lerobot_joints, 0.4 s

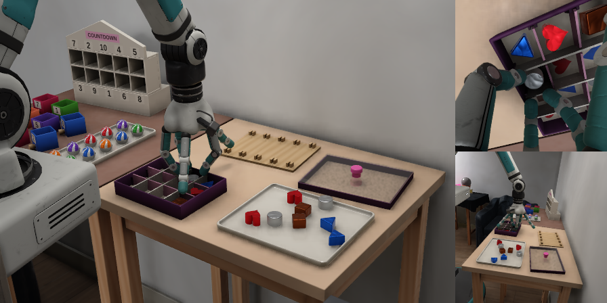R joints 7 29 118 0 32 -100, 514 -51 43, 0 0 -100, -6 100 0, 30, tips 0 -23 147, 110 -36 132, 14 19 147, -13 19 147, -109 -35 133. Torso joints 661. Camera -480 -670 613, 80 43 -42, 46 -89 -4
{"j1.pos": 6.5, "j2.pos": 29.3, "j3.pos": 118.5, "j4.pos": 0.2, "j5.pos": 32.1, "j6.pos": -100.1, "grip.pos": 19, "thumb_x.pos": 0.0, "thumb_y.pos": -23.2, "thumb_z.pos": 146.7, "index_x.pos": 110.2, "index_y.pos": -36.0, "index_z.pos": 131.6, "middle_x.pos": 13.9, "middle_y.pos": 19.0, "middle_z.pos": 147.0, "ring_x.pos": -13.4, "ring_y.pos": 18.5, "ring_z.pos": 146.6, "little_x.pos": -108.9, "little_y.pos": -35.3, "little_z.pos": 132.8, "t1.pos": 661.3}

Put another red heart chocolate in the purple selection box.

{"j1.pos": 8.9, "j2.pos": 27.1, "j3.pos": 117.9, "j4.pos": 0.0, "j5.pos": 35.0, "j6.pos": -106.2, "grip.pos": 23, "thumb_x.pos": 0.0, "thumb_y.pos": -26.2, "thumb_z.pos": 146.7, "index_x.pos": 112.9, "index_y.pos": -36.5, "index_z.pos": 129.8, "middle_x.pos": 15.9, "middle_y.pos": 21.9, "middle_z.pos": 147.0, "ring_x.pos": -15.4, "ring_y.pos": 21.5, "ring_z.pos": 146.6, "little_x.pos": -112.9, "little_y.pos": -36.3, "little_z.pos": 128.8, "t1.pos": 661.3}
